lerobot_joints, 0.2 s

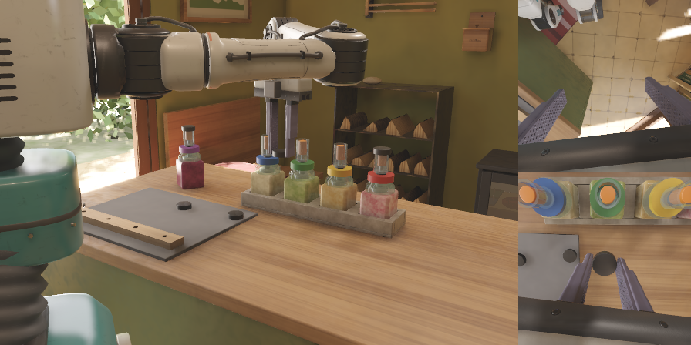R joints 94 95 -86 94 -89 97 60, 342 -576 180, 0 1 -100, -88 -48 -1, 38. L joints -28 134 53 127 129 -79 63, 316 197 289, 0 0 -100, 0 100 0, 128. Torso joints 385. Base. Camera -701 -144 439, 91 -33 -27, -34 -94 0
{"right_j1.pos": 93.6, "right_j2.pos": 94.8, "right_j3.pos": -86.2, "right_j4.pos": 93.6, "right_j5.pos": -89.3, "right_j6.pos": 97.2, "right_j7.pos": 59.9, "right_grip.pos": 29, "left_j1.pos": -28.1, "left_j2.pos": 133.6, "left_j3.pos": 52.7, "left_j4.pos": 127.1, "left_j5.pos": 129.1, "left_j6.pos": -79.1, "left_j7.pos": 63.0, "left_grip.pos": 100, "t1.pos": 384.6, "forward.pos": 0.0, "left.pos": 0.0, "turn_left.pos": 0.0}

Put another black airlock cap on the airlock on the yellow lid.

{"right_j1.pos": 94.2, "right_j2.pos": 94.0, "right_j3.pos": -82.8, "right_j4.pos": 84.5, "right_j5.pos": -91.3, "right_j6.pos": 101.3, "right_j7.pos": 51.5, "right_grip.pos": 25, "left_j1.pos": -28.1, "left_j2.pos": 133.6, "left_j3.pos": 52.7, "left_j4.pos": 127.0, "left_j5.pos": 129.1, "left_j6.pos": -79.1, "left_j7.pos": 63.0, "left_grip.pos": 100, "t1.pos": 384.6, "forward.pos": 0.0, "left.pos": 0.0, "turn_left.pos": 0.0}
